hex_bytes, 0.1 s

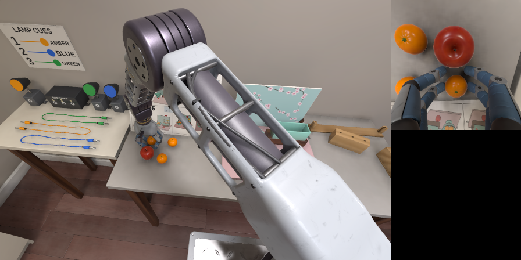R -204 680 493, 0 100 0, -99 0 11, 32, tips 18 -25 145, 18 23 145, -18 28 146, -18 -28 146. Base. Camera 703, 0 77 64, 100 0 0

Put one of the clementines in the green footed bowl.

800800800800800800CFA800800800800800800800800800800800800800800800
